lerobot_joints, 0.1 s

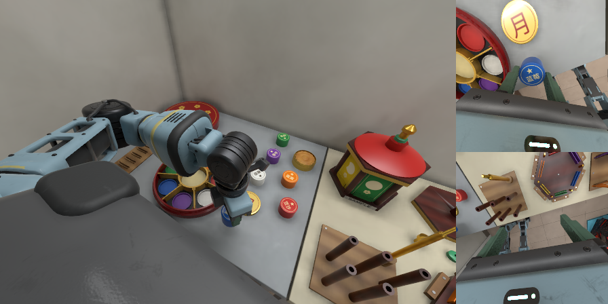R joints 131 64 -85 124 -73 102 -119, 389 -290 282, 1 1 -100, 0 -100 -1, 110. L joints 93 44 -80 132 75 -97 51, 352 161 95, 1 0 -100, -57 -82 -1, 50. Torso joints 429. Base. Head 34 46. Camera 168 45 540, 57 39 -72, 56 -83 0
{"right_j1.pos": 130.8, "right_j2.pos": 64.4, "right_j3.pos": -85.0, "right_j4.pos": 123.5, "right_j5.pos": -72.8, "right_j6.pos": 101.9, "right_j7.pos": -118.8, "right_grip.pos": 100, "left_j1.pos": 93.4, "left_j2.pos": 44.3, "left_j3.pos": -80.0, "left_j4.pos": 132.4, "left_j5.pos": 75.4, "left_j6.pos": -96.6, "left_j7.pos": 51.5, "left_grip.pos": 46, "t1.pos": 429.5, "forward.pos": 0.0, "left.pos": 0.0, "turn_left.pos": 0.0, "pan.pos": 34.2, "tilt.pos": 46.1}

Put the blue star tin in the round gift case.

{"right_j1.pos": 130.8, "right_j2.pos": 64.4, "right_j3.pos": -85.0, "right_j4.pos": 123.6, "right_j5.pos": -72.8, "right_j6.pos": 101.9, "right_j7.pos": -118.7, "right_grip.pos": 100, "left_j1.pos": 92.1, "left_j2.pos": 54.9, "left_j3.pos": -78.6, "left_j4.pos": 135.4, "left_j5.pos": 75.9, "left_j6.pos": -94.5, "left_j7.pos": 44.1, "left_grip.pos": 36, "t1.pos": 429.5, "forward.pos": 0.0, "left.pos": 0.0, "turn_left.pos": 0.0, "pan.pos": 34.1, "tilt.pos": 46.0}
